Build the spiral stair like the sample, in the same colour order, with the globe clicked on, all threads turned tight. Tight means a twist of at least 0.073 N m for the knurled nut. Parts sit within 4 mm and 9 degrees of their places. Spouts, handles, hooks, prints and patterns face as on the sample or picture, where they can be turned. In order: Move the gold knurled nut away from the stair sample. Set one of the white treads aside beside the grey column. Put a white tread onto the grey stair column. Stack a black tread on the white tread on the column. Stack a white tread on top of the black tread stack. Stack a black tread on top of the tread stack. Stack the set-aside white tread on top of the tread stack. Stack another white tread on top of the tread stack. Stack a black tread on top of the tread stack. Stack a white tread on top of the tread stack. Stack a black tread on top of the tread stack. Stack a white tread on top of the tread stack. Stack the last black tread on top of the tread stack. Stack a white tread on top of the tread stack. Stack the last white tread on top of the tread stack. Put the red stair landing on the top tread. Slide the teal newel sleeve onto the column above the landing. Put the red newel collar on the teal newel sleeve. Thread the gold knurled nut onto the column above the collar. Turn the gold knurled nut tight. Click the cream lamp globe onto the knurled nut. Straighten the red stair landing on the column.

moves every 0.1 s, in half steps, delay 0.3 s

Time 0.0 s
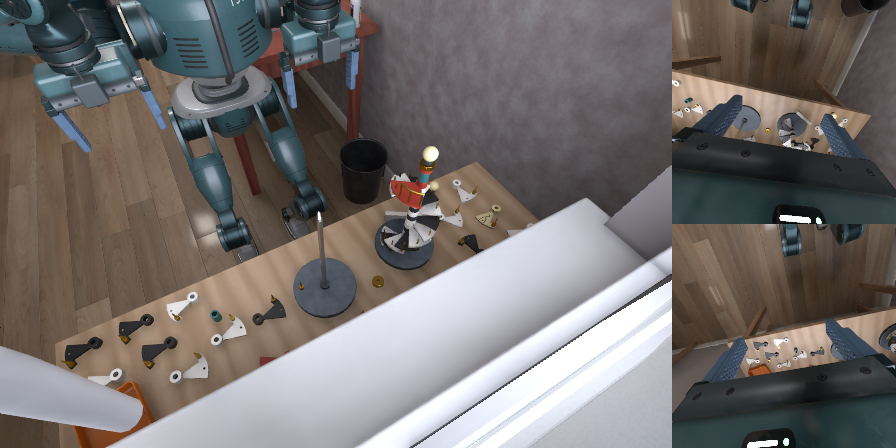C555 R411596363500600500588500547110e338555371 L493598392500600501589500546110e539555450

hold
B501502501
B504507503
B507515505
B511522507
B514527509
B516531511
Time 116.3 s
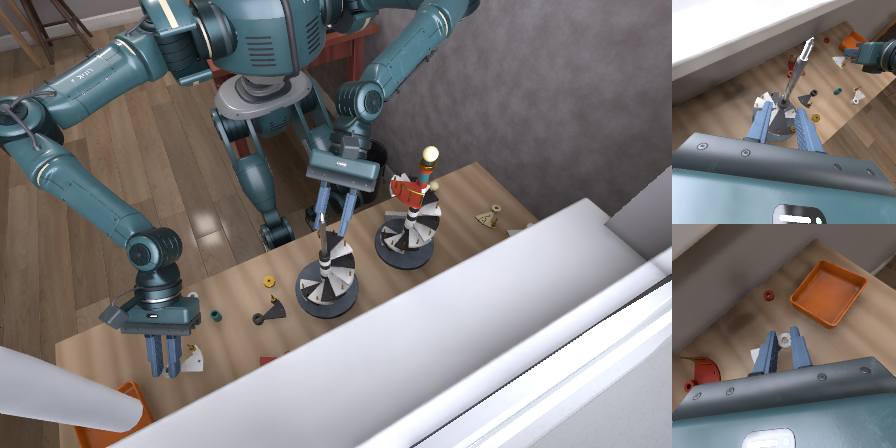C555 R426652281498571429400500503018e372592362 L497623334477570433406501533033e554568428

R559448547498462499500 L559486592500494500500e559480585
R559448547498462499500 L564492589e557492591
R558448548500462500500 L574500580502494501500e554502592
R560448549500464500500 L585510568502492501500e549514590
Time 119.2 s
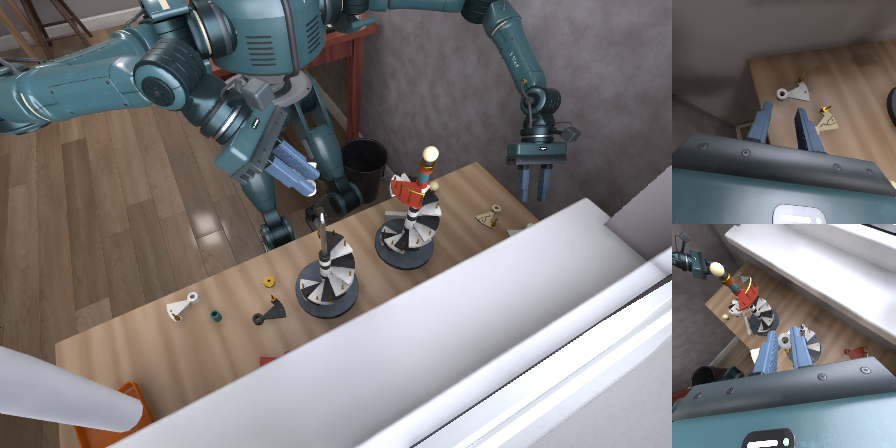C555 R491594333569571486480500402018e383574358 L612656374502571429400500498033e588592480

R520504465
R521504463e524492492
R515510473e517498494
R508516486e508504497
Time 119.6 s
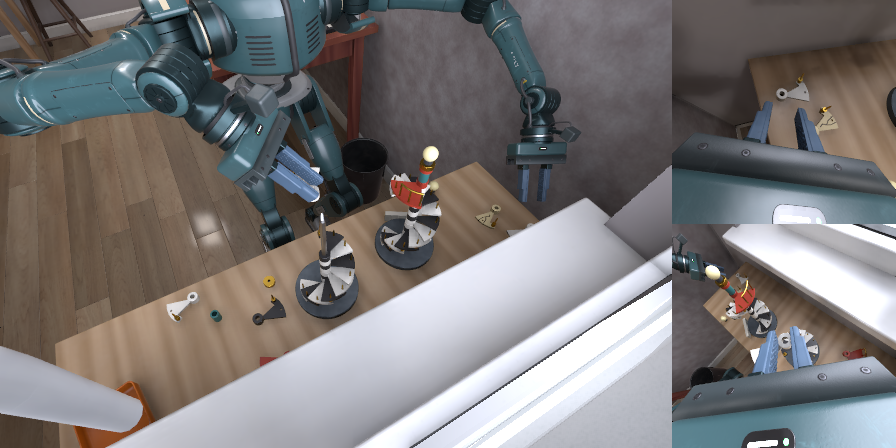C555 R493595329569571486480500402018e384575357 L612656374502571429400500498033e588592480

R504528495
R501540498
R500556500
R500572500
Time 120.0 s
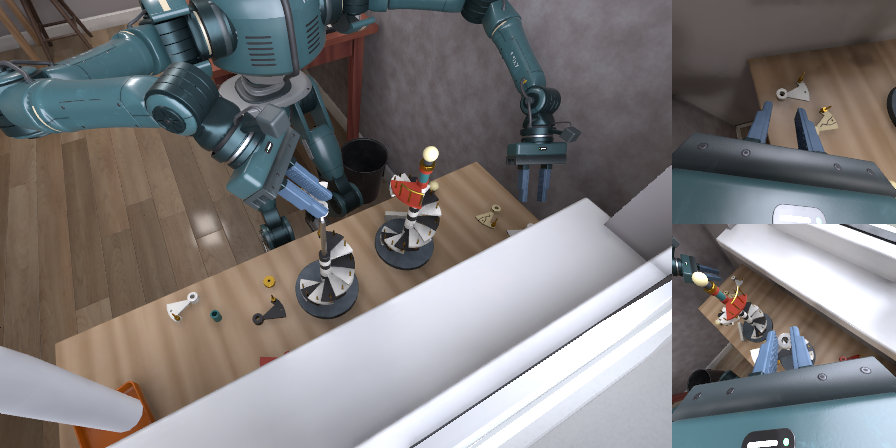C555 R495597325569571486480500402018e388574356 L612656374502571429400500498033e588592480

R500580500
R500580500
R500564500
R500542500
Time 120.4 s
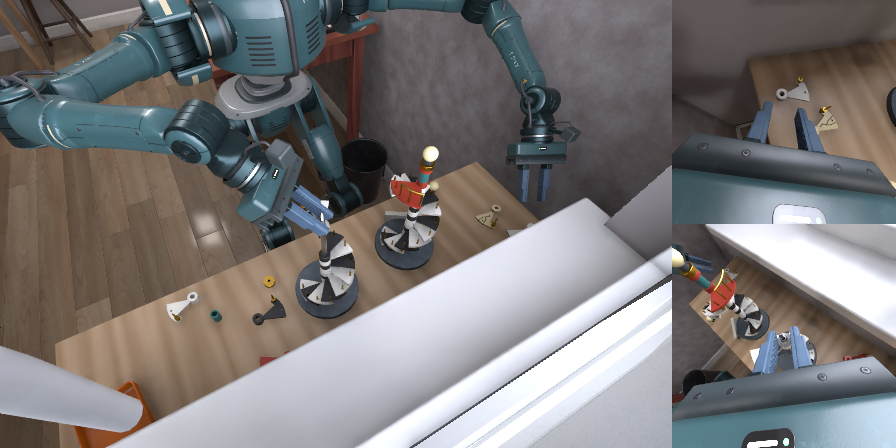C555 R495610324569571486480500402018e387579355 L612656374502571429400500498033e588592480

R500532500
R500530500
R500528500e503502499
R499520502
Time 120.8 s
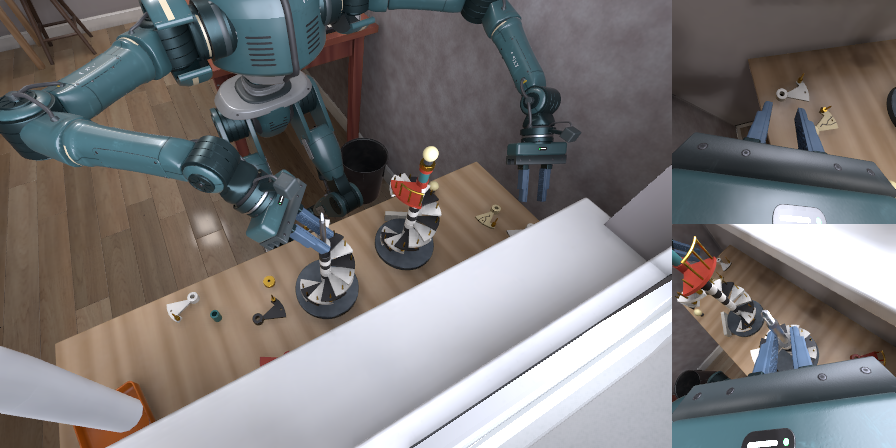C555 R495623324569571485480500402018e386584355 L612656374502571429400500498033e588592480

hold
R500504500
R500504500
hold
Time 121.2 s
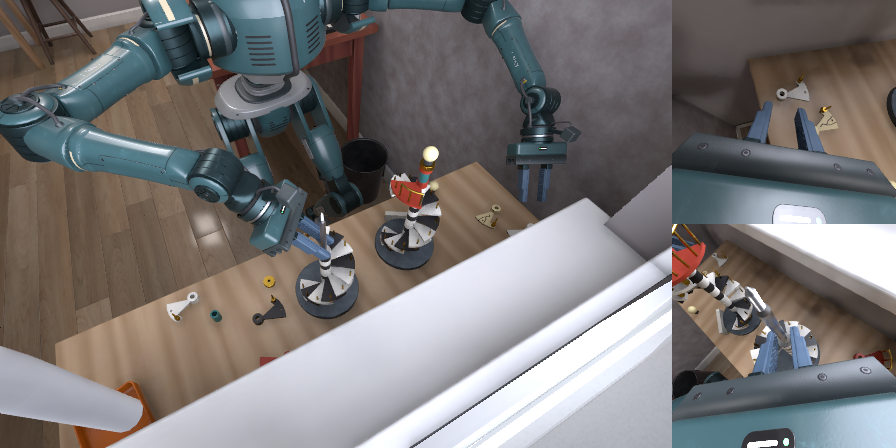C555 R495627324569571485480500402018e386585355 L612656374502571429400500498033e588592480

hold
R500502500
R500502500500500500514
hold
R500500500
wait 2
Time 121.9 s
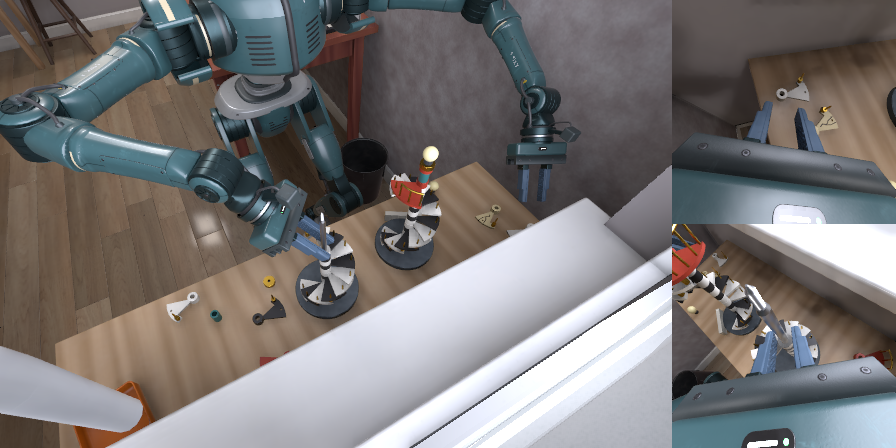C555 R495628325569571485480500402026e386585355 L612656374502571429400500498033e588592480

hold
hold
hold
R500498500
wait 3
R493490502
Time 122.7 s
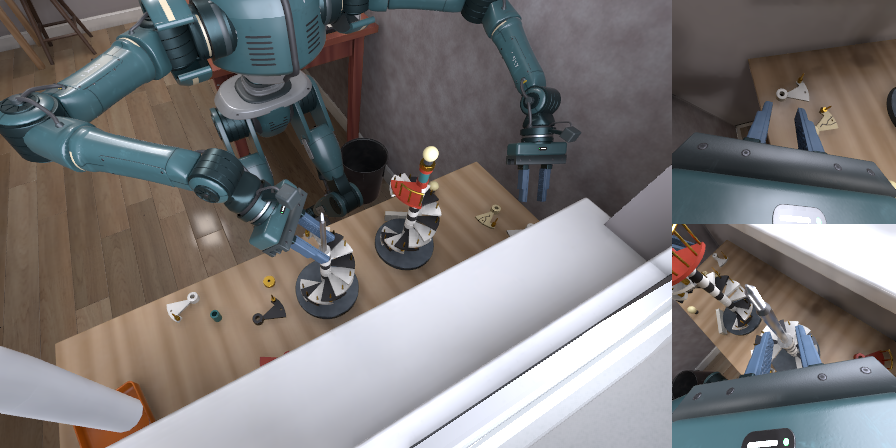C555 R495627325569571485480500402032e386585355 L612656374502571429400500498033e588592480

R481478505
R463462507
R451454509502502501500
R448470506500512500500
R452496501500524500500
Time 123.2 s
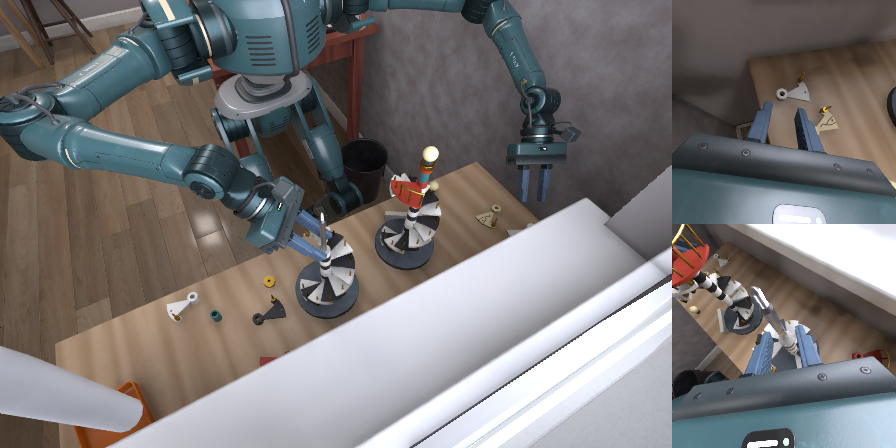C555 R494625325569571485479500402032e384584356 L612656374502571429400500498033e588592480

R461520496502534501500
R471534493502536501500
R475540492500536500500
R475540492500536500500
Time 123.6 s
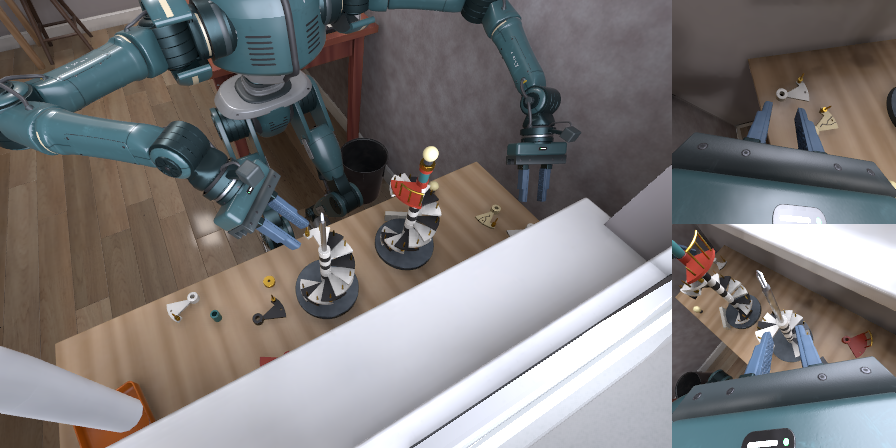C555 R482620326567571477468500405032e373584361 L612656374502571429400500498033e588592480

R475540492502538501500
R475540492502538501500
R473540492500538500500e501506498
R473540492500536500500
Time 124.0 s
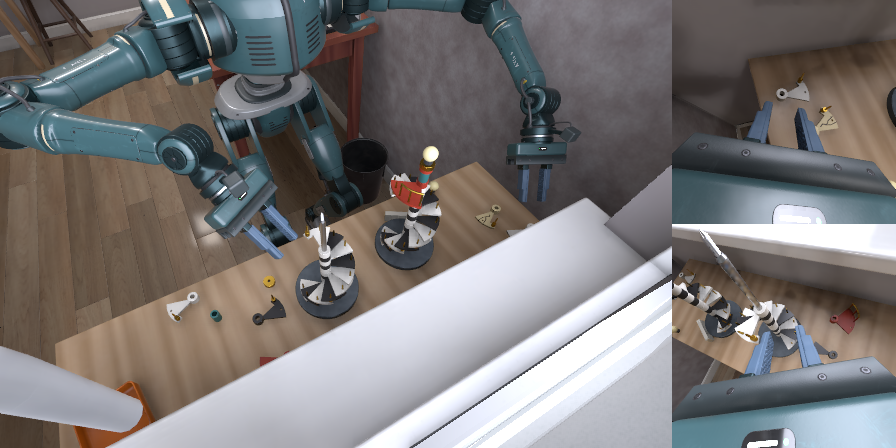C555 R477627324560571462446500416032e371585363 L612656374502571429400500498033e588592480

R475538492500538500500
R473540492502538501500
R473540492500538500500
R473538492500536500500
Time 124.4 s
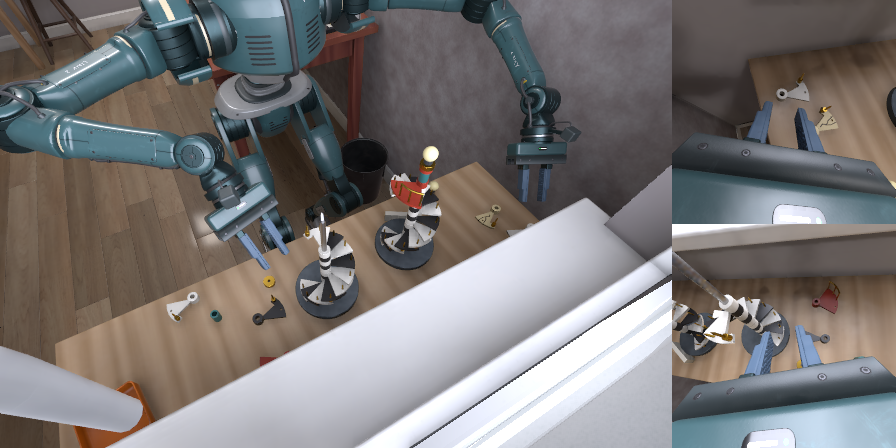C555 R471635323547571447425500434032e372587362 L612656374502571429400500498033e588592480

R475538492500536500500
R473538492500538500500e529510486
R473540492502538501500
R473538492502536501500
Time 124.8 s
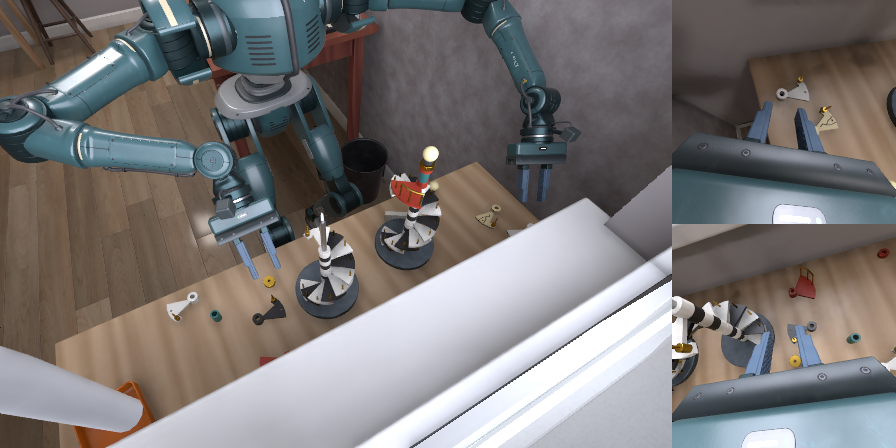C555 R466643321531570436410500457032e375591360 L612656374502571429400500498033e588592480

R479532494500528500500
R484522496499520502500
R492510499499512502500
R497504501500504500500
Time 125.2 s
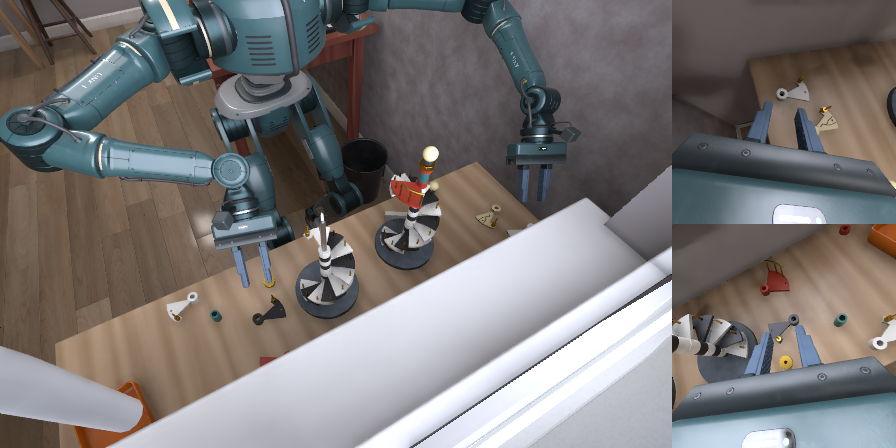C555 R460652319512571431401501483032e381594357 L612656374502571430400500498033e588592480

R500500500
hold
hold
R502506490
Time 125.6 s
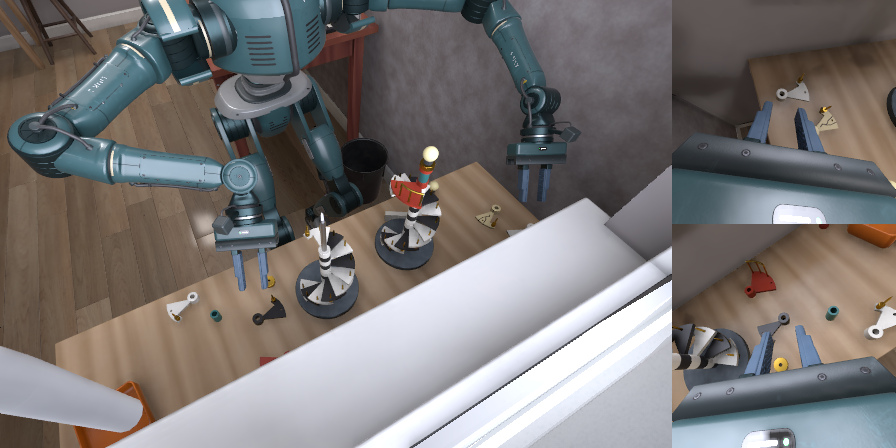C555 R458655319505570429400500493032e383595356 L612656374502571429400500498033e588592480

R502514479
R504524463500502500500
R505530453
R505532455
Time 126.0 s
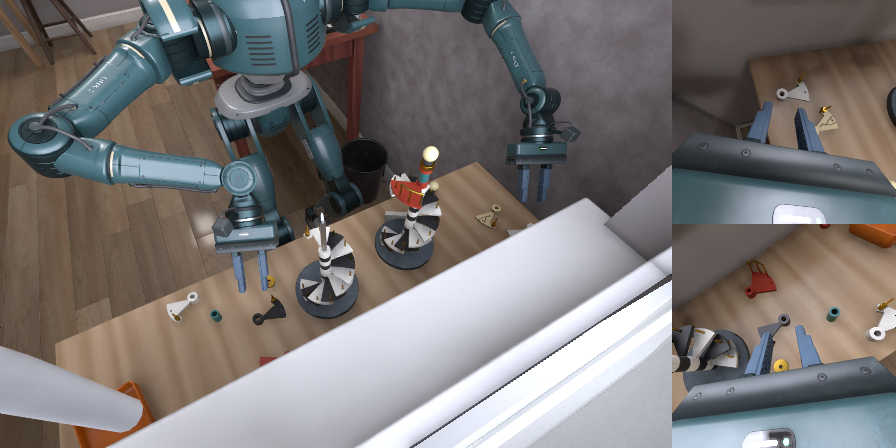C555 R458655317505570429400500493032e383595356 L612656374502571429400500498033e588592480

R503528465
R502524477
R502520488
R500510494
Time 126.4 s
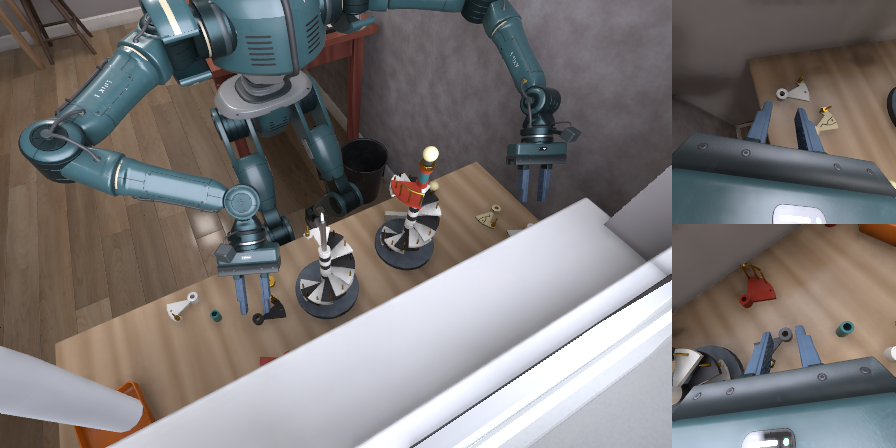C555 R459662308505570429400500494032e386598356 L612656374502571430400500498033e588592480

hold
hold
R499500502500502500468
hold
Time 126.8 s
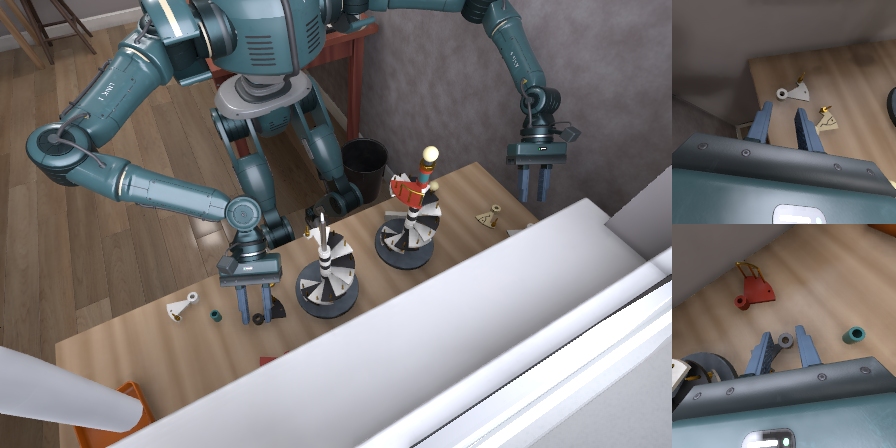C555 R459665306505570429400500493032e387599355 L612656374502571429400500498033e588592480

hold
hold
hold
hold
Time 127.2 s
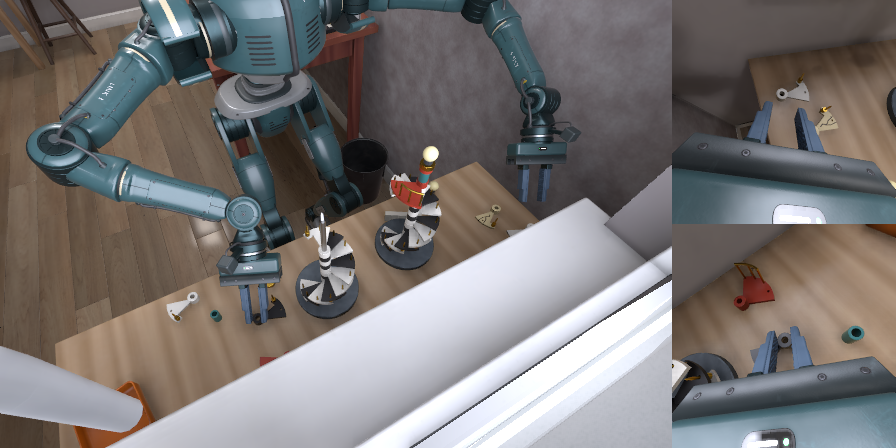C555 R459665306504570429400500494019e388599355 L612656374502571429400500498033e588592480

R501486498e496484499
R501468498500498500500
R502442501500494500500
R505424504500490500500
R513426505500480500500
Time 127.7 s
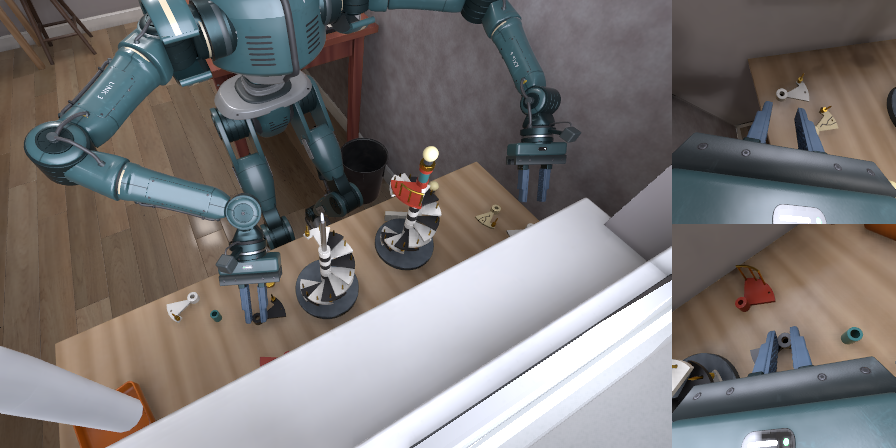C555 R459663306505570429400500494018e388598355 L612656374502571429400500498033e588592480

R521440508500468500500
R522452511500462500500
R524456511500460500500
R524458509500462500500
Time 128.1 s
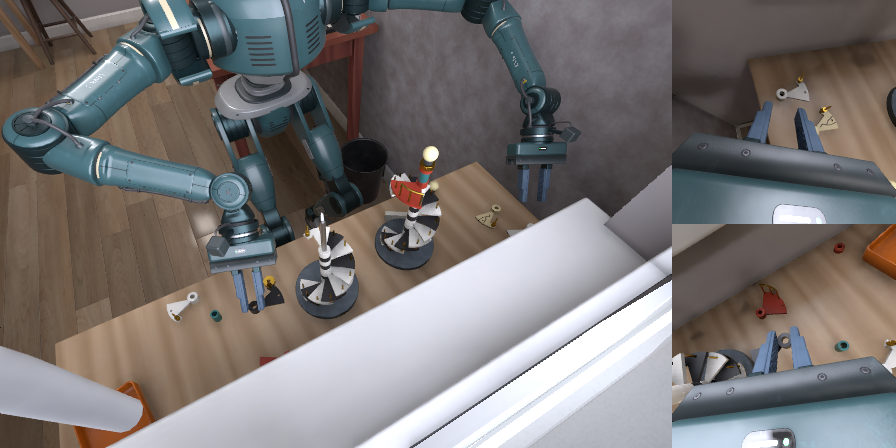C555 R461649307512571430402500483018e383593356 L612656374502571429400500498033e588592480

R522458511501462498500
R522456511501462498500e478480513 Le501500498
R522458511498462499500
R522458511498462499500
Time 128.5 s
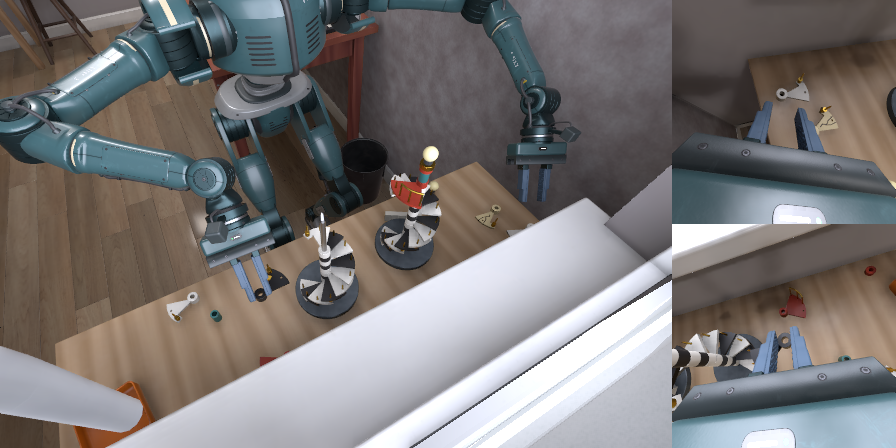C555 R466639309531571437411500455018e377589359 L612656374502571429400500498033e588592480

R522458511500462500500
R522456511500462500500
R522458509500462500500
R522458511498462499500
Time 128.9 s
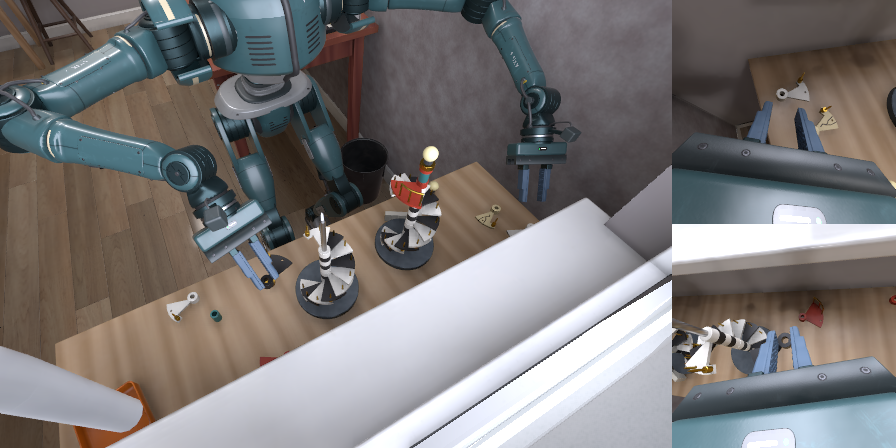C555 R471630311548570448427500432018e373586362 L612656374502571429400500498033e588592480

R522458511498462499500
R520456510500462500500
R522458511500462500500
R523458513500462500500
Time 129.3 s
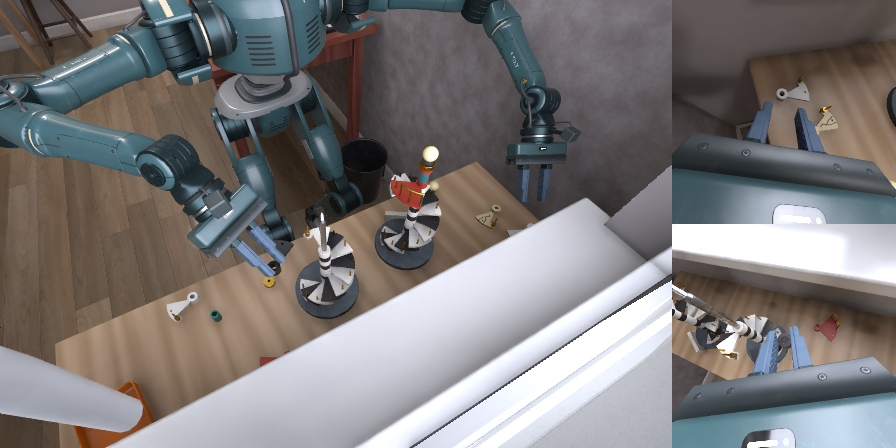C555 R475621314561570463448500414018e372584362 L612656374502571429400500498033e588592480

R521458512500462500500
R519458512498460499500
R519458512498460499500e531486486
R521460512499462502500
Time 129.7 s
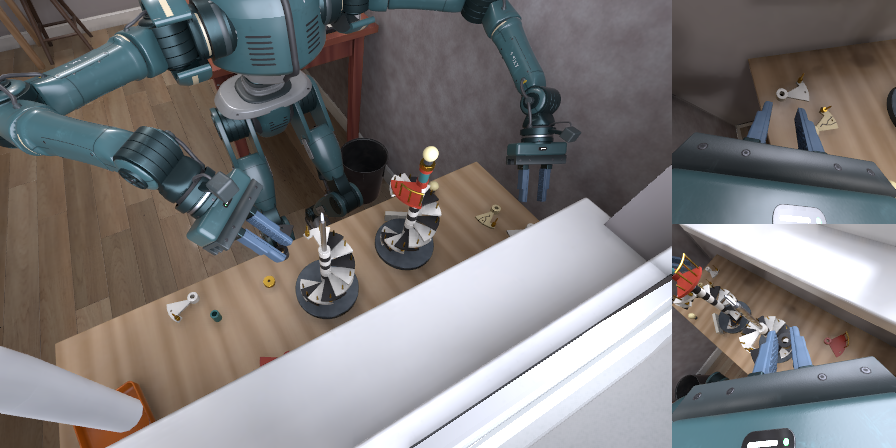C555 R480612316568571482474501403018e376583360 L612656374502571429400500498033e588592480

R522458511499462502500
R522458511500462500500
R520460510500464500500
R516468508498470499500
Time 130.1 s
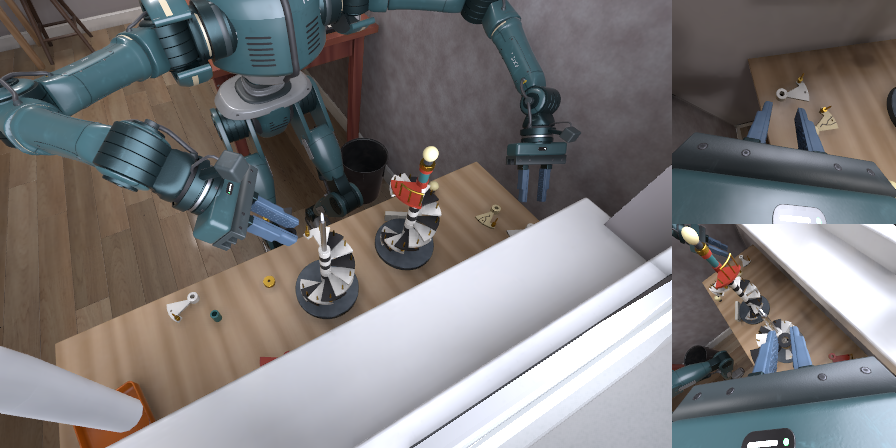C555 R484603319571571502503500400018e382580357 L612656374502571429400500498033e588593480

R510478506498480499500
R505488504500490500500
hold
hold
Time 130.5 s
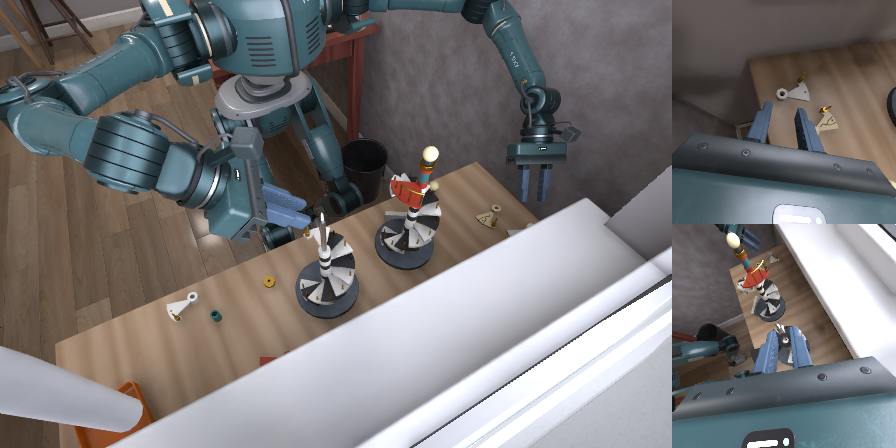C555 R488595321568571519527500404018e393578354 L612656374502571429400500498033e588592480

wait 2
R509502505 L501506492
R518504514 L502514479
R531506521500498500500 L503524465
R533506521 L505530455499502502500
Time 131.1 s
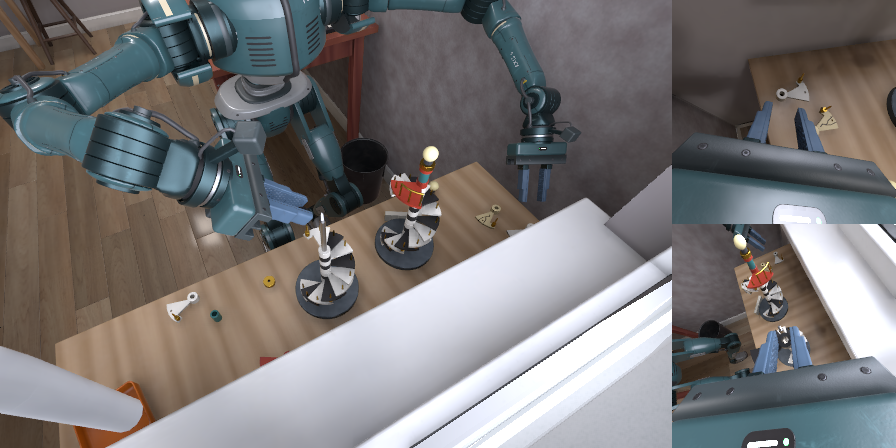C555 R488594321568570521530500405018e395577353 L612656374502571429400500498033e588593480

R524510516 L504532457
R510516506 L502528467
R503526503 L502522477
R500538500 L501518487500500500467
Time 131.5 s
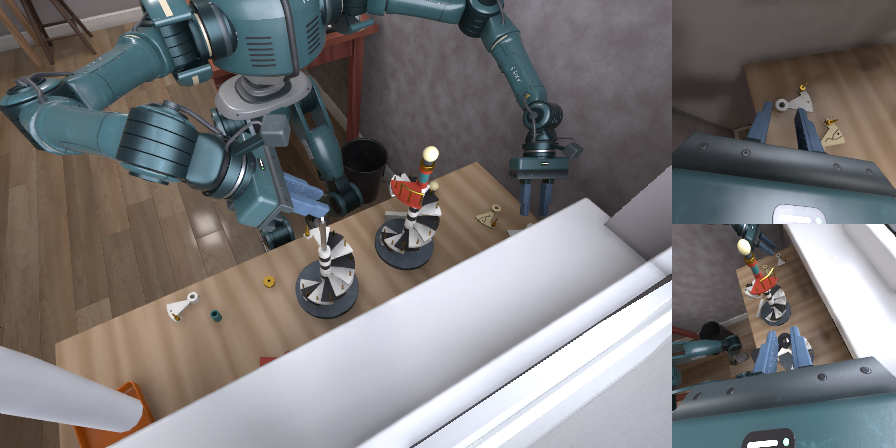C555 R494595325567571522531500405018e397577353 L613662366500571429400500499033e586597472

R500554500 L500512496
R498564499
R500568500e492524499 L500500500
R500566500e491520501
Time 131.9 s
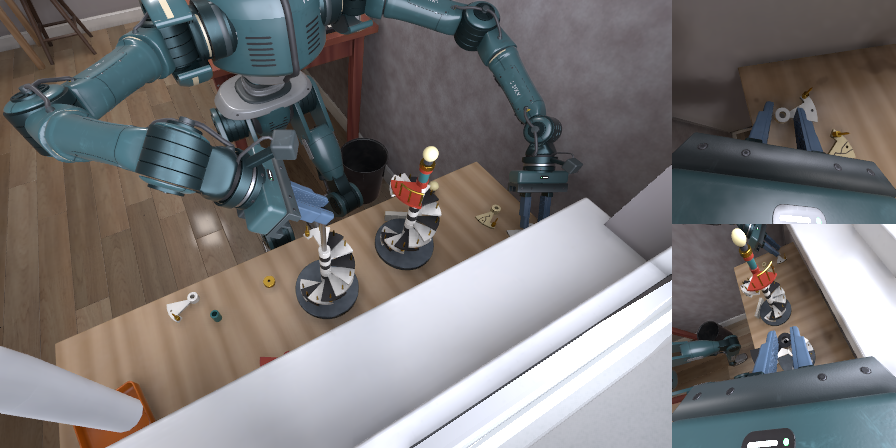C555 R495602326567571522531500405018e397580353 L613666362500571429400499499025e584602465

R500550500
R500536500
R500528500
R500530500
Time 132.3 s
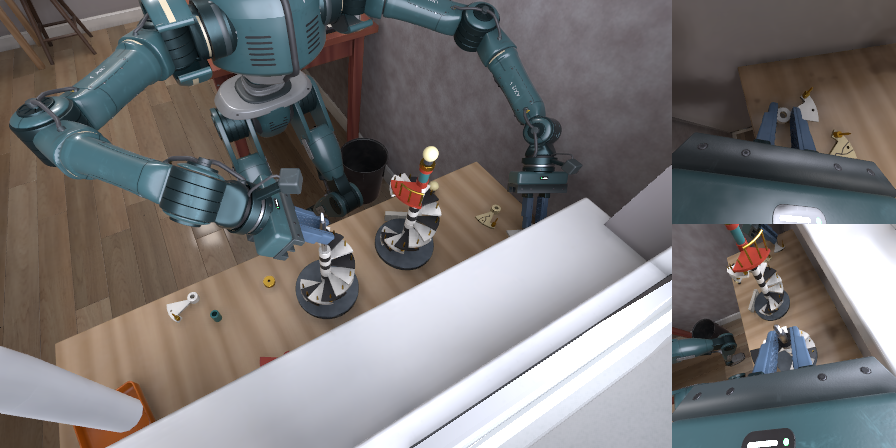C555 R495616326567571522531500405018e395585352 L613666362500571429400500499018e584602465

R500524500
R500518500
R500510500
hold
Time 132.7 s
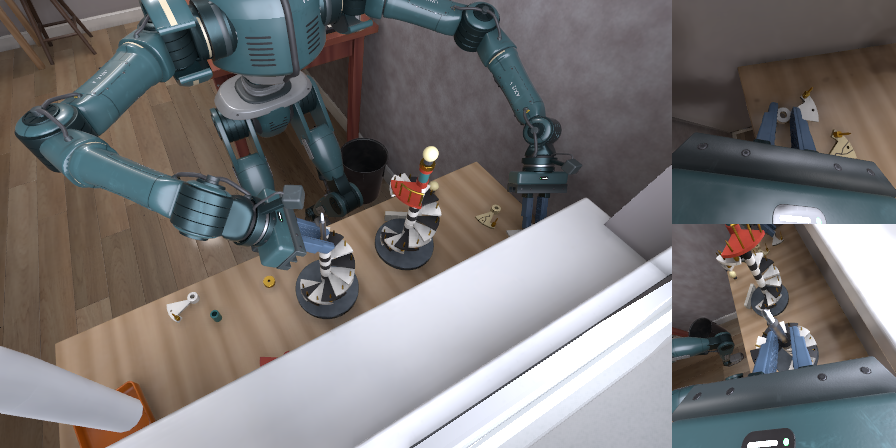C555 R495623326567571522531500405018e394588352 L613666362500571429400500499018e584602465

hold
R500500500
R500498500500500500514
hold
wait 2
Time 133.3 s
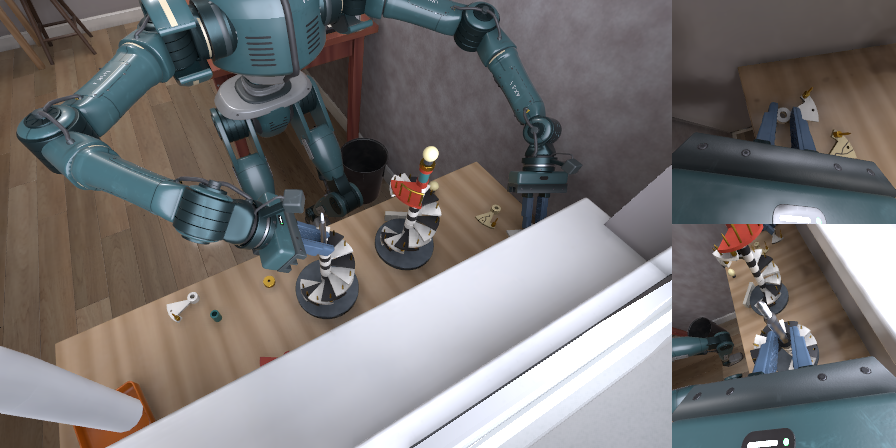C555 R495624326568570522531500405018e394589352 L613666362500571429400500499018e584602465

hold
hold
R491490496 L500486500
R479478494 L500468500
R462460487 L493440502501502498500
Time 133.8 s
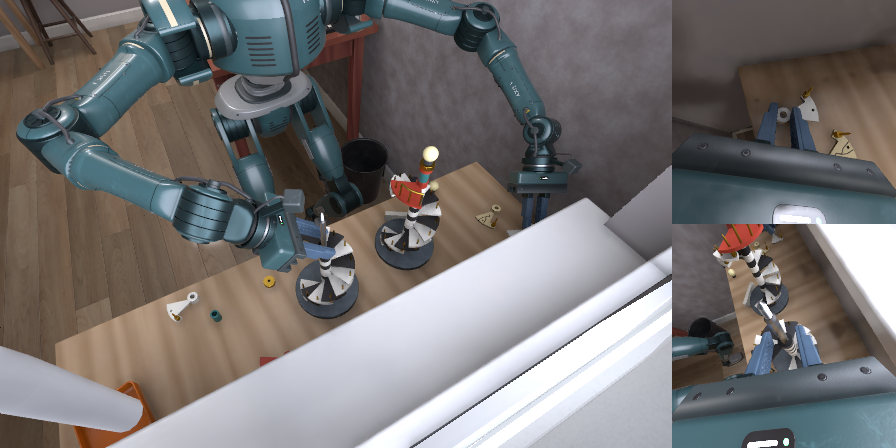C555 R495624326568570522531500405032e394589352 L613666362500571429400500499018e584602465

R447452486 L481420504500504500500
R427472484500502500500 L455418510500508500500e513438533
R413504487 L428426515500514500500
R407534490502502501500 L412434517500518500500
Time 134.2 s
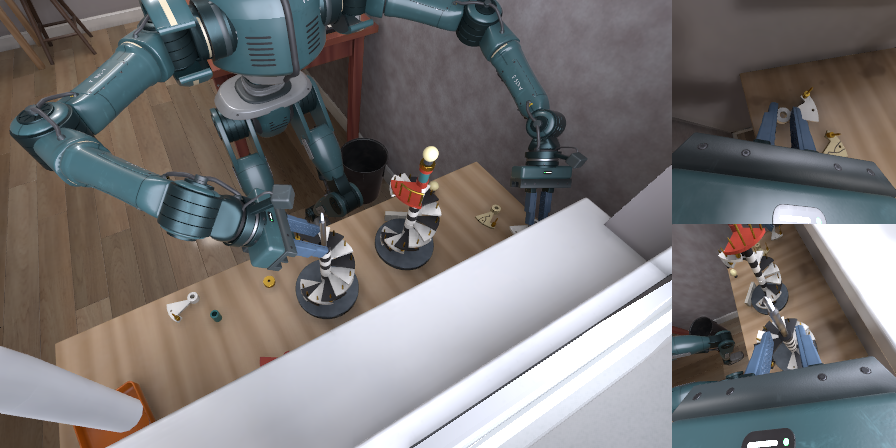C555 R491619324568570522531500405032e391587353 L613660362500571429400500500018e585598467

R407550492502504501500 L409438518500518500500
R407558492500504500500 L408438520500518500500
R404558493500504500500 L407436519500518500500
R404558493500504500500 L407436518500518500500
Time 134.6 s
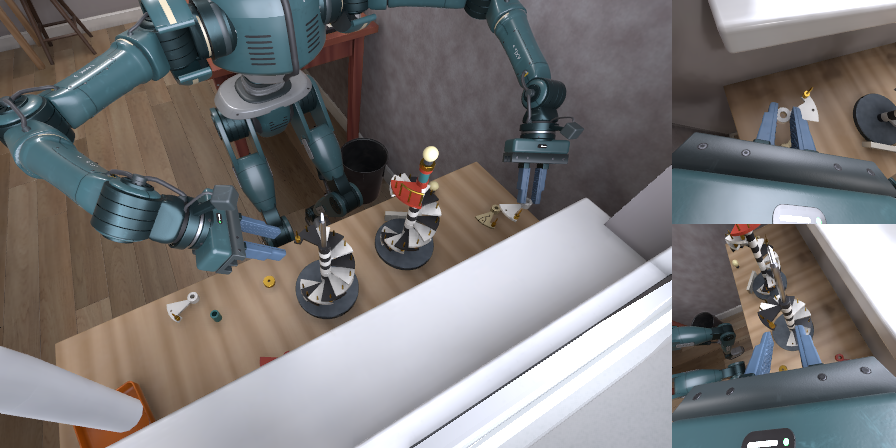C555 R473619321568570521529500404032e379588358 L599643365494571429400500508018e587586474

R406558493499504502500 L407438518500518500500
R404558493499504502500 L407438518500518500500
R405558491500504500500 L407438518502518501500e493466506
R405558491500504500500 L406440511501518503500e491466495
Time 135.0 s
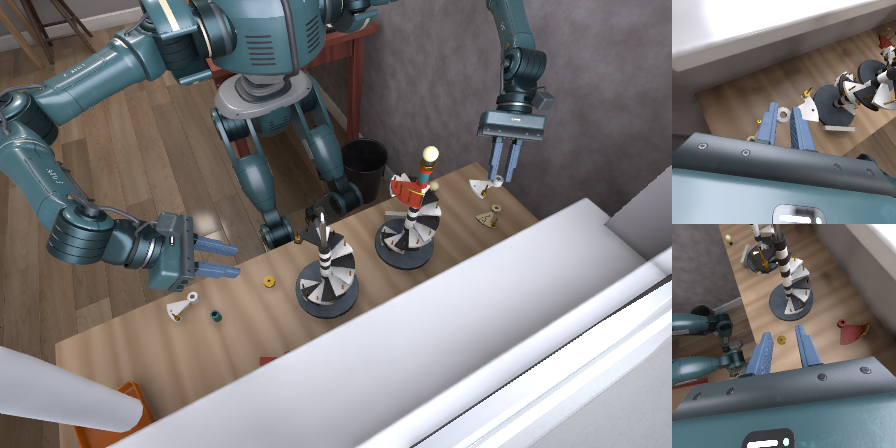C555 R453631320569570519526500404032e366592366 L580630369486571431402501521018e587578481

R407558492 L403442501500518500500
R410554493500504500500 L401446489500520500500
R419548494 L401452479500520500500
R439536496501502503500 L401460468499518502500
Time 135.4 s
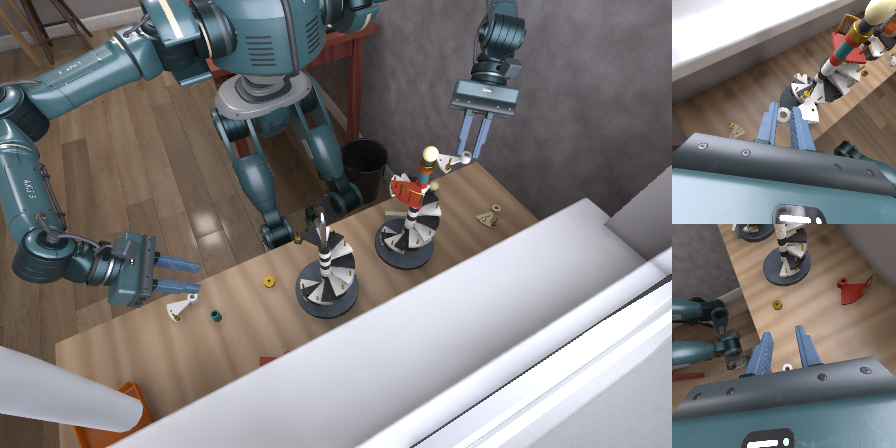C555 R433643318569570516524500403032e358593373 L560617372476571433406500533018e586572482

R463524496 L403464458499516502500e472468429
R484512498500502500500 L407470447500516500500e465470420
L410476439500516500500e459478413
L411482435499514502500
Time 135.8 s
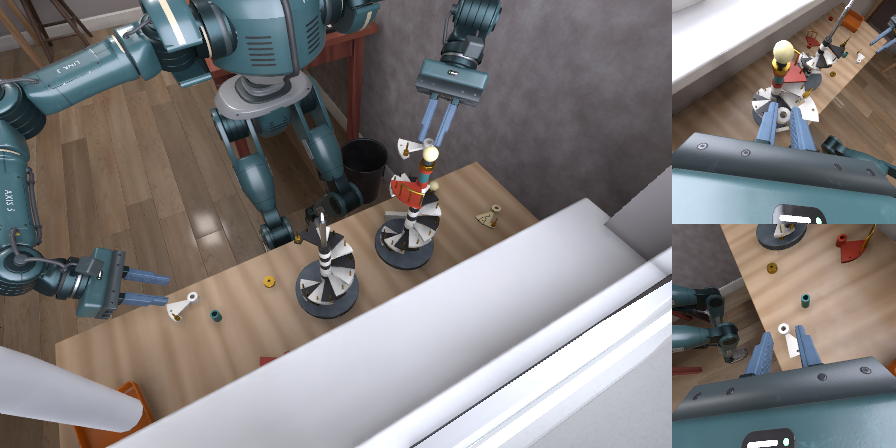C555 R416653317569571515522500402032e355594377 L538606368467571437411500546018e583566473

L412482434499514502500
L415482432500514500500
L415482432498514499500
L420484437498514499500
